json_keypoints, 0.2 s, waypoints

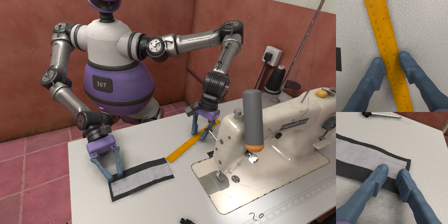R 602 325 778, 58 75 -33, 79 -61 0, 13. L 338 535 777, 17 -9 -98, -45 -89 0, 22. Camera 883 566 1301, -75 -22 -63, -31 95 4
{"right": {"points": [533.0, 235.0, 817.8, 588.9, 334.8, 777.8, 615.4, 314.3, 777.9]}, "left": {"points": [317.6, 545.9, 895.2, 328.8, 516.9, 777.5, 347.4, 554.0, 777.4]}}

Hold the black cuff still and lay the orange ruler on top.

{"right": {"points": [533.0, 235.0, 814.1, 588.9, 334.7, 773.9, 615.5, 314.2, 774.0]}, "left": {"points": [316.6, 539.9, 918.6, 329.5, 514.3, 800.8, 344.7, 544.7, 800.8]}}
